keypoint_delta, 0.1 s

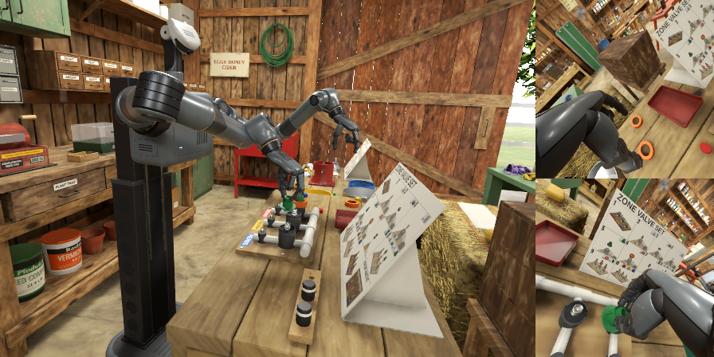R 78 275 889, 0 100 0, 83 0 -56, 15, tips 17 28 123, 25 59 124, 6 61 124, -14 42 57. L 323 176 1240, -1 100 0, -85 -1 53, 48, tips 17 -2 123, 28 -90 125, 6 -44 75, -13 -40 67. Base. Camera 431, 1 25 97, 100 -4 0

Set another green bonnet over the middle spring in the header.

R518502544513500490490500509t500511497i500496499m500492497r500499500 L500500500496500502504500498t500500500i500500500m500500500r500500500 B500500500
